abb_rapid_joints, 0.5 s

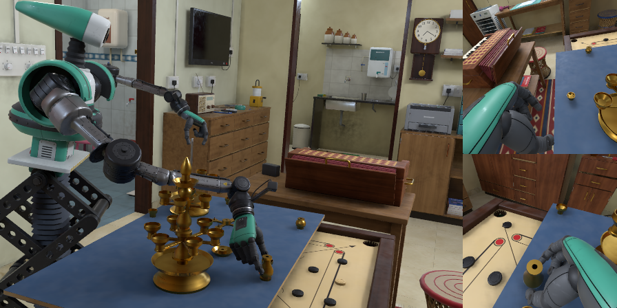R joints 57 29 -45 48 4 -81 138, 646 -456 70, 47 -18 -87, -38 -92 -1, 29, tips 15 17 124, 15 77 125, 6 43 74, -10 40 66, -21 39 59. L joints 36 98 -37 124 87 -37 38, 460 303 253, 0 -36 -93, -100 0 -1, 28, tips 15 -17 124, 15 -77 125, 6 -43 74, -10 -40 66, -21 -39 59. Torso joints 225. Base. Camera 458 -1562 581, 8 98 -20, 100 -7 6
T_ROB_R: MoveAbsJ [56.9,28.7,-44.7,47.5,3.6,-80.7,138.3], vmax, fine, tool0;
T_ROB_R: g_MoveTo 28.6;
T_ROB_R: Set_thumb [15.1,16.5,124.2];
T_ROB_R: Set_index [14.9,77.1,125.1];
T_ROB_R: Set_middle [5.9,43.2,74.0];
T_ROB_R: Set_ring [-9.6,39.8,65.8];
T_ROB_R: Set_little [-20.9,38.7,59.4];
T_ROB_L: MoveAbsJ [36.1,98.0,-36.9,123.6,86.9,-36.9,38.3], vmax, fine, tool0;
T_ROB_L: g_MoveTo 28.4;
T_ROB_L: Set_thumb [14.8,-16.7,124.4];
T_ROB_L: Set_index [15.0,-76.9,125.4];
T_ROB_L: Set_middle [6.5,-43.3,73.8];
T_ROB_L: Set_ring [-9.7,-40.5,65.8];
T_ROB_L: Set_little [-21.2,-38.7,59.3];
Set_torso [225.5];
Set_base [0.0,0.0,0.0];

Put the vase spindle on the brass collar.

T_ROB_R: MoveAbsJ [57.7,27.0,-45.1,43.0,2.9,-77.1,138.1], vmax, fine, tool0;
T_ROB_R: g_MoveTo 14.1;
T_ROB_R: Set_thumb [16.0,29.5,123.1];
T_ROB_R: Set_index [16.3,63.8,124.0];
T_ROB_R: Set_middle [6.0,43.5,72.5];
T_ROB_R: Set_ring [-9.6,40.6,64.5];
T_ROB_R: Set_little [-21.2,39.6,58.1];
T_ROB_L: g_MoveTo 28.7;
T_ROB_L: Set_thumb [14.9,-16.5,124.4];
T_ROB_L: Set_index [15.0,-77.1,125.4];
T_ROB_L: Set_middle [6.5,-43.6,73.6];
T_ROB_L: Set_ring [-9.7,-40.7,65.7];
T_ROB_L: Set_little [-21.0,-38.6,59.2];
Set_base [-0.1,0.1,0.0];
